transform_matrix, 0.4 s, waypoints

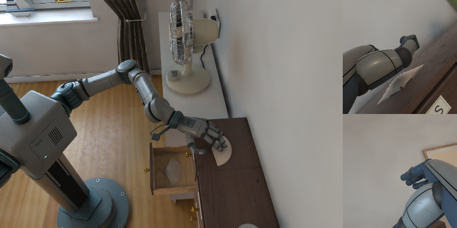R 290 -208 1549, 50 86 -15, 71 -30 64, 93, tips 15 -10 122, 21 103 119, 4 105 123, -13 105 119, -28 101 98. L 737 193 1273, 65 1 -76, -76 0 -65, 2, tips 68 -81 72, 21 -94 122, 4 -102 123, -13 -91 119, -28 -93 103. Camera 835 -261 2050, -29 54 -79, 89 45 -2
right matrix: -0.506 0.705 0.497 0.290 0.423 -0.300 0.855 -0.208 0.752 0.643 -0.147 1.549; gripper: 0.093; thumb: 0.015 -0.010 0.122; index: 0.021 0.103 0.119; middle: 0.004 0.105 0.123; ring: -0.013 0.105 0.119; little: -0.028 0.101 0.098
left matrix: 0.007 -0.761 0.649 0.737 -1.000 -0.003 0.008 0.193 -0.004 -0.649 -0.761 1.273; gripper: 0.002; thumb: 0.068 -0.081 0.072; index: 0.021 -0.094 0.122; middle: 0.004 -0.102 0.123; ring: -0.013 -0.091 0.119; little: -0.028 -0.093 0.103

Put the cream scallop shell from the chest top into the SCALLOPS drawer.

right matrix: -0.506 0.705 0.497 0.290 0.423 -0.300 0.855 -0.208 0.752 0.643 -0.146 1.549
left matrix: 0.007 -0.763 0.647 0.738 -1.000 -0.003 0.008 0.193 -0.004 -0.647 -0.763 1.257; thumb: 0.069 -0.081 0.072; middle: 0.004 -0.101 0.123; ring: -0.013 -0.091 0.120
